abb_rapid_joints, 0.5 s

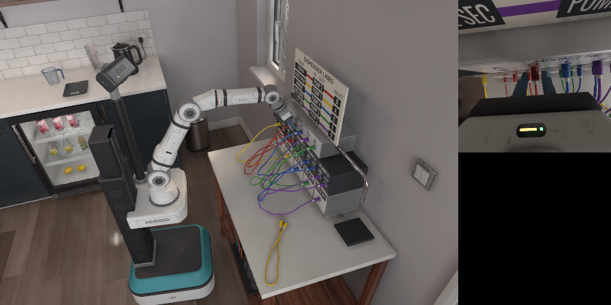R joints -3 24 69 3 55 -6, 744 49 1086, 51 7 -86, 15 -99 0, 28. Torso joints 346. Base. Camera 333 -1244 1997, 6 78 -63, 99 -12 -6
MoveAbsJ [-3.3,24.4,69.4,3.0,55.3,-6.1], vmax, fine, tool0;
g_MoveTo 27.7;
Set_torso [346.5];
Set_base [0.0,0.0,0.0];

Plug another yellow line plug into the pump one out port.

MoveAbsJ [3.4,19.4,70.8,10.3,60.5,-19.8], vmax, fine, tool0;
Set_base [-0.2,0.0,0.0];
